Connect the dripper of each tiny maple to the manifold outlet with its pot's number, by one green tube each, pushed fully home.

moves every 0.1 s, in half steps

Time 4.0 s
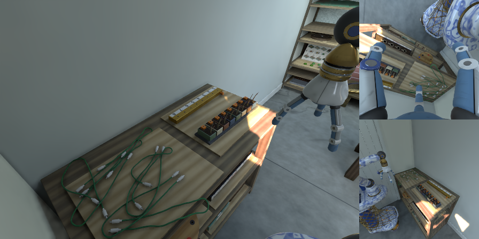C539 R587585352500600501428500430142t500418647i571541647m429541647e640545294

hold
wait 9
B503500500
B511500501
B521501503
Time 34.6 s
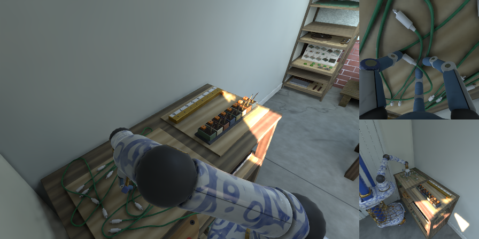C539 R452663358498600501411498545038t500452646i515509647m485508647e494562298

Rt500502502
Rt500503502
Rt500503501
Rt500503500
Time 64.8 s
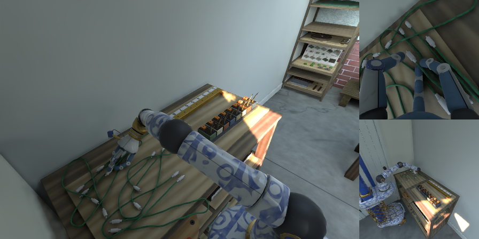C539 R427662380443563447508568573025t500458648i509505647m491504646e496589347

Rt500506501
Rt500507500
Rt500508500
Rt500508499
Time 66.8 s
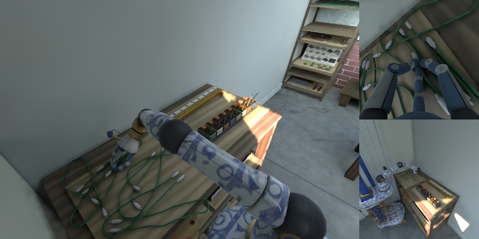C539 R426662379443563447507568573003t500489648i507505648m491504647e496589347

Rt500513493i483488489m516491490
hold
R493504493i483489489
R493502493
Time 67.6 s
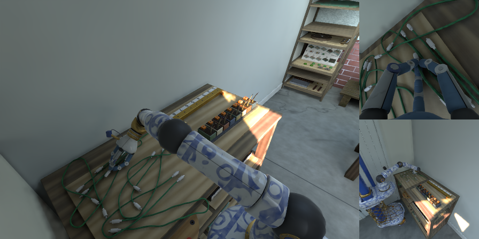C539 R426661379443562447507569572002t500490647i506504648m491503647e496588347

hold
hold
hold
hold
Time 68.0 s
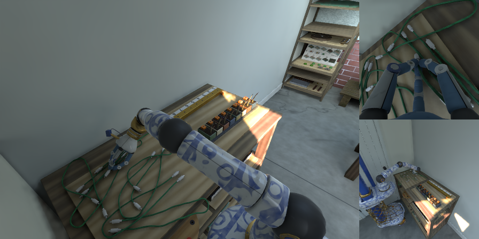C539 R425660379443562447507569572002t500490647i507504648m491503647e496587347

hold
R504480506504496502500e498496494
R507456511510492503500
R509428517519486506500
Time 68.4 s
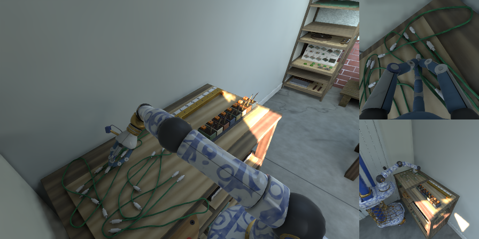C539 R426654380444564448503565576002t500490647i506504648m491503647e496586346

R512408525525480508500
R515398531531474509500
R517400537537468511500
R520410542541462513500
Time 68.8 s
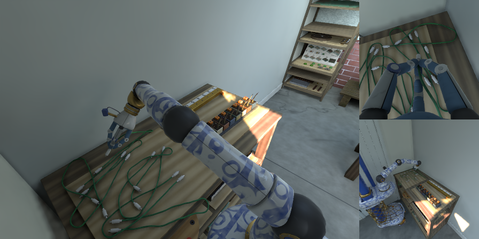C539 R430634388449572453482544588002t500490647i506504648m491503647e500577346

R522422548543458512500
R522432548545454512500
R526440546545450510500
R533448535541452509500
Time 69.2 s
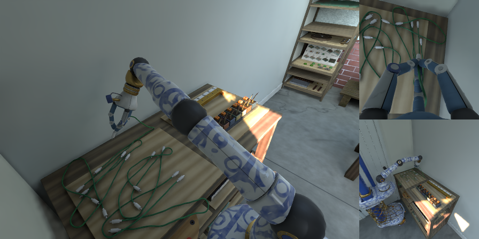C539 R435620398457582463449512585002t500490647i506504648m491503647e506576352

R538456523535458505500
R529468512524468504500
R519480506516480503500
R508492503508490501500
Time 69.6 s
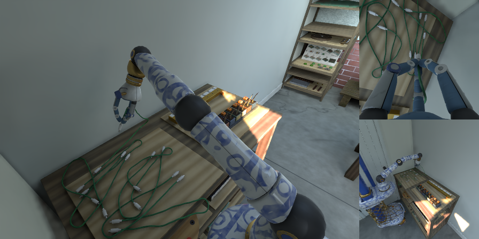C539 R441614401462587468432497573002t500490647i506504648m491503647e508573352

R504496500
hold
hold
hold
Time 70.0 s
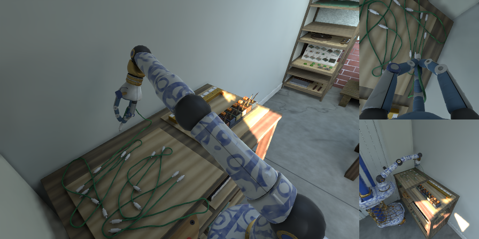C539 R441614401462587468432496573002t500490647i506504648m491503647e508573352

hold
hold
B500494500
B500484500
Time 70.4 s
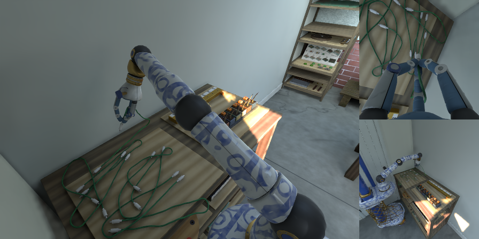C539 R442614401462587469432497573002t500490647i506504648m491503647e508573353

B501471500
B501461500
B501453500
B501448500
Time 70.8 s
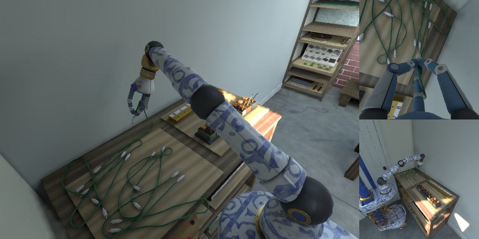C539 R454614414462587469432497573002t500490647i506504648m491503647e519573364

B502444500
B502442500
B501444500
B501449500
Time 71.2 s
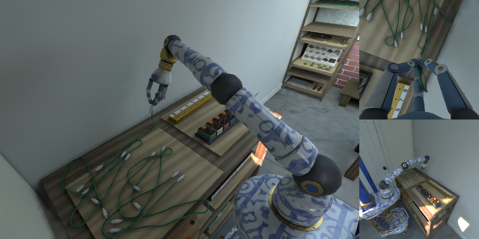C539 R469614430462587468432497573002t500490647i506504648m491503647e535573381

B501457500
B501466500
B500477500
B500488500
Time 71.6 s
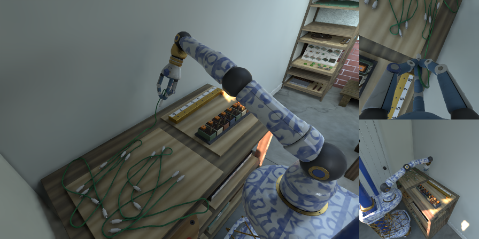C539 R479614441462587468432497573002t500490647i506504648m491503647e545573392

hold
hold
hold
hold
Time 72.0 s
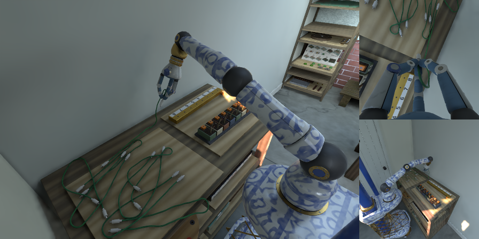C539 R479614441462587468432497573002t500490647i506504648m491503647e546573393

hold
hold
R519500506504494500500
R539498515508488501500
R564498523512482501500
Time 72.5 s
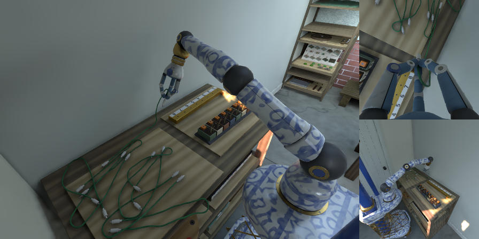C539 R482614442463587469430495571002t500490647i506504648m491503647e547570392

R581498531516478501500
R595498536520472500500
R604498537520470500500
R604498537520470498500e522474496
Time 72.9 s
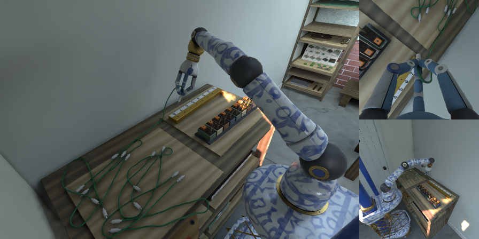C539 R500614449466590474419486556002t500490647i506504648m491503647e551562390

R604500539520468496500e520482500
R604500539520468496500e525482506
R606498539520468496500e529480508
R606498539518468496500e529486510
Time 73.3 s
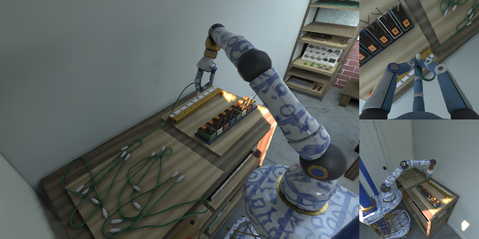C539 R525614459473594481407480531002t500490647i506504648m491503647e557558391

R604498539518466496500e527490514
R604500541518466496500
R604500539518468494500
R604502537516468495500
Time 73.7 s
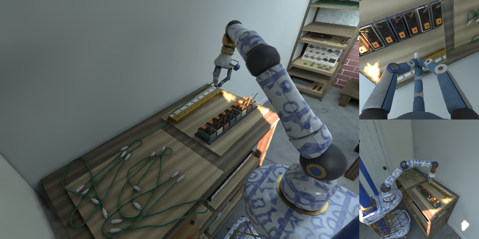C539 R547614467479597487402479505002t500489648i506505648m491504647e564556394

R602506538516468495500
R600520538516468495500
R593538536513470493500e520510520
R566560524509478493500e504516518
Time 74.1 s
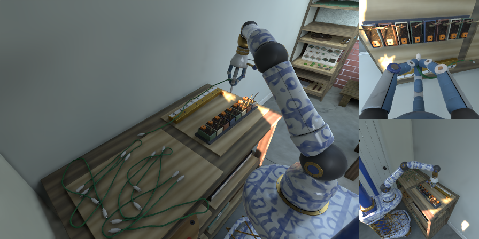C539 R568619475485599493403484480002t500490648i506504648m491503647e570556398

R539572515506486496500
R517560507504494498500
R508536503
R502518500502498500500
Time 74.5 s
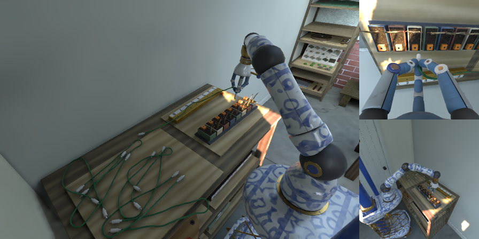C539 R574631478487599495405486474002t500490648i506504648m491503647e570559401

R500508500
R500504500
hold
hold
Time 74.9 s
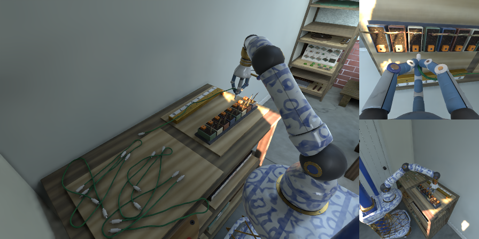C539 R574632477487599495405486473002t500490648i506504648m491503647e570559401

hold
R502512498505502494500
R501524494511502487500
R501530492515502485500
